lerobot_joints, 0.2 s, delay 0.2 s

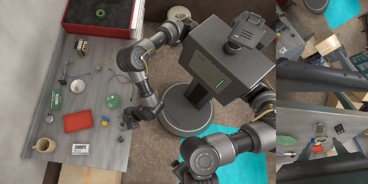R joints 114 -4 -130 102 -69 -14 -141, 597 -116 72, 55 -27 -79, 44 90 0, 68. L joints 145 5 -147 64 -84 68 123, 562 244 390, 0 0 -100, 0 100 0, 110. Torso joints 710. Base. Camera 641 106 1135, -20 -27 -94, -77 64 -2
{"right_j1.pos": 114.3, "right_j2.pos": -3.7, "right_j3.pos": -129.7, "right_j4.pos": 101.9, "right_j5.pos": -69.3, "right_j6.pos": -13.8, "right_j7.pos": -141.1, "right_grip.pos": 62, "left_j1.pos": 144.8, "left_j2.pos": 5.2, "left_j3.pos": -146.8, "left_j4.pos": 64.0, "left_j5.pos": -83.8, "left_j6.pos": 67.7, "left_j7.pos": 122.5, "left_grip.pos": 100, "t1.pos": 709.7, "forward.pos": 0.0, "left.pos": 0.0, "turn_left.pos": 0.0}

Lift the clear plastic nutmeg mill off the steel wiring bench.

{"right_j1.pos": 113.3, "right_j2.pos": -3.9, "right_j3.pos": -130.2, "right_j4.pos": 101.5, "right_j5.pos": -69.1, "right_j6.pos": -14.7, "right_j7.pos": -140.9, "right_grip.pos": 62, "left_j1.pos": 144.7, "left_j2.pos": 5.1, "left_j3.pos": -146.9, "left_j4.pos": 63.9, "left_j5.pos": -83.8, "left_j6.pos": 67.8, "left_j7.pos": 122.5, "left_grip.pos": 100, "t1.pos": 709.6, "forward.pos": 0.0, "left.pos": 0.0, "turn_left.pos": 0.0}
